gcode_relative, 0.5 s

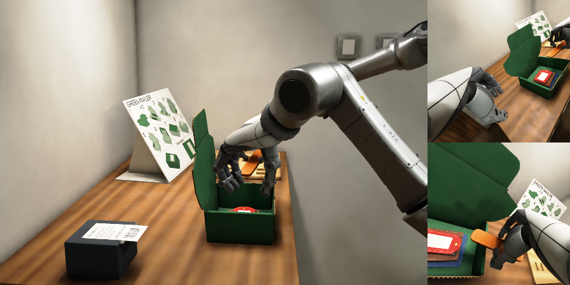R 586 -108 137, 2 -1 -100, 94 -35 2, 15, tips 16 29 122, 18 72 124, 7 49 68, -11 47 61. L 574 303 202, -3 -27 -96, -91 41 -9, 40, tips 14 -22 134, 25 -79 135, 7 -79 135, -11 -79 131. Base. Camera 538 1118 463, 12 -97 -22, -99 -13 -1

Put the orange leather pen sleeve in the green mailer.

T1 G91 G1 X14.8 Y103.3 Z-32.0 A-0.2 B0.0 C16.8 S0.0
T2 G91 G1 X0.0 Y0.9 Z-0.3 A0.0 B0.0 C0.0 S40.6
